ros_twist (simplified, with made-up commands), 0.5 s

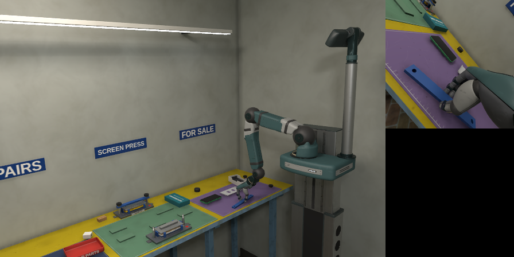R 94 -405 19, -5 -3 -100, 12 -99 2, 19, tips 15 26 125, 21 59 126, 4 61 125. Base. Camera 1539 864 871, -63 -76 -19, -76 64 -4

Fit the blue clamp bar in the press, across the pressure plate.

twist: {linear: {x: 0.000, y: 0.001, z: 0.111}, angular: {x: -0.42, y: -0.01, z: 0.00}}
gripper: {position: 0.004}
thumb: {thumb_x: 0.000, thumb_y: 0.000, thumb_z: 0.000}
index: {index_x: 0.000, index_y: 0.000, index_z: 0.000}
middle: {middle_x: 0.000, middle_y: 0.000, middle_z: 0.000}
cmd_vel: {linear: {x: 0.000, y: 0.000}, angular: {z: 0.000}}
